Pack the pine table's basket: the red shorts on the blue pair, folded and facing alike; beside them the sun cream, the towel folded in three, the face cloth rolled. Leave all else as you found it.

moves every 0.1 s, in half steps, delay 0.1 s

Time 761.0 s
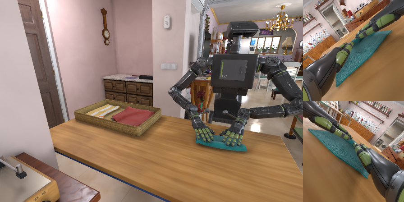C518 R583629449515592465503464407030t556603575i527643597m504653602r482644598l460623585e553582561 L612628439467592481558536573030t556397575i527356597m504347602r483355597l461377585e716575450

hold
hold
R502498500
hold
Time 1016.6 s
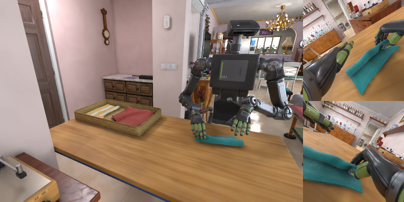C518 R576617439508581442474446420012t515533625i521560626m504559626r488554622l472556610e576597562 L616607437466593486548530583029t556396574i527353593m505351608r482356598l460378586e716598477

L502472490516484496500e460504490
L502472490516484498500
L504474490514482496500r500499499
L504476492512484496500
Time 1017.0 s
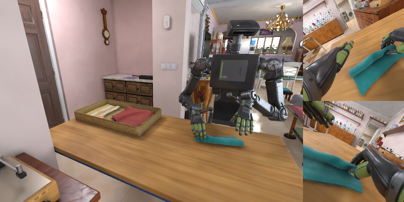C518 R576617439508581442474446420012t515533625i521560626m504559626r488554622l472556610e576597562 L617602434469595493537519591029t556396574i527353593m505351608r482355598l460378586e707599475

L502486496
L502494500502498500500
Lr500499499
hold
Lt501501501
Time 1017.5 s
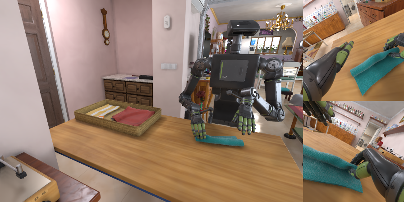C518 R576617439508581442474446420012t515533625i521560626m504559626r488554622l472556610e576597562 L617600434471596496532514594029t556396574i527353593m505351608r482354597l460378586e702599474

Lt514512507i499506508m499502503r500501501
Lt523538524i497520520m499512509r502507508l501501502
Lt509568540i495530525m499530516r503516515l504506508
Lt472588544i496529520m500533514r504526519l508513513
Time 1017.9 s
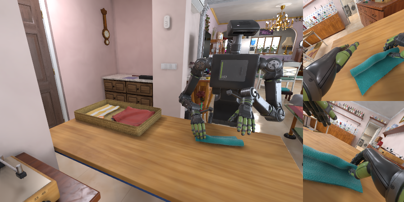C518 R576617439508581442474446420012t515533625i521560626m504559626r488554622l472556610e576597562 L617600434471596496532514594039t574417588i525366608m504359614r483358601l461378586e702599474

Lt442582527i497519510m500529508r504526516l510514513
L500498500t452548510i499510504m500515502r502518509l507509507
Lt474526498r501513505l503504503
Lt493511497r501508502l501503502
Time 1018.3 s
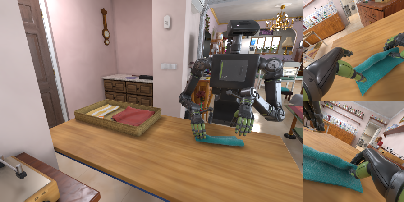C518 R576617439508581442474446420012t515533625i521560626m504559626r488554622l472556610e576597562 L617600434471596496532514594095t524505625i521396625m504393625r487386620l470392600e702599474

L500504502498500500500t493496500i500504500m500509500r500513501l502509505
L496516506492498502500i500503500m500511500r500512500l502510506
L494528510488494504500t495492501m500505500r500505500l501507504
L494534512486494504500m500504500r500504500
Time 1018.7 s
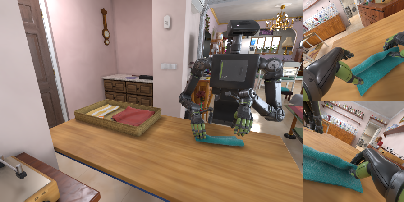C518 R576617439508581442474446420012t515533625i521560626m504559626r488554622l472556610e576597562 L616602434470595492531518593086t516504625i521404627m504402625r487401621l472401605e703599475

L492534512486494504500i500496498
L492534512486494504500m500502500
L492530510488496504500t500497500i500494498
L496524506t500500499i500492498l500499500
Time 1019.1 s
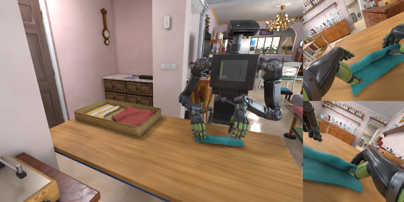C518 R576617439508581442474446420012t515533625i521560626m504559626r488554622l472556610e576597562 L614610436468593481526528592083t515502625i521405627m504404625r487404621l472403606e706601482

L500516502t500501500i500496498l500501500
L502512500t500502500l500501500
L502512500i500503499
L502514500502500500500t500498500i500499500m500501500
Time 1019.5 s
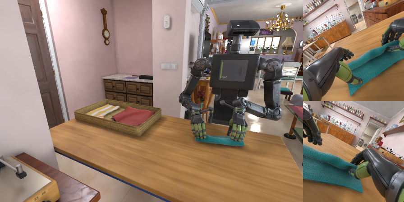C518 R576617439508581442474446420012t515533625i521560626m504559626r488554622l472556610e576597562 L614614436468592480526529592085t515503624i521401625m504404625r487404621l473406607e707601485

L502512500t500499500i500499500m500501500e504500494
Li500502500m500500501
Lt500501500m500499500
hold
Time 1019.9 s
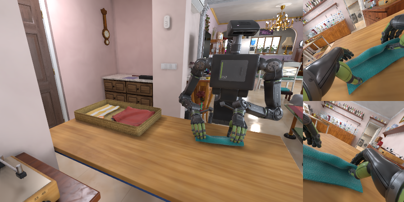C518 R576617439508581442474446420012t515533625i521560626m504559626r488554622l472556610e576597562 L614616437468593481526528592083t515502624i521404625m504404626r487404621l473407608e708601484

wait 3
L500500500t500501500
L500502500
hold
L502500500
hold
Lt500499500i500502500m500502500r500502500l499498499
L500502500502500500500t500497500m500501500r500506500l500501500
L500502500504500498500t500499500m500501500r500502500l500498499
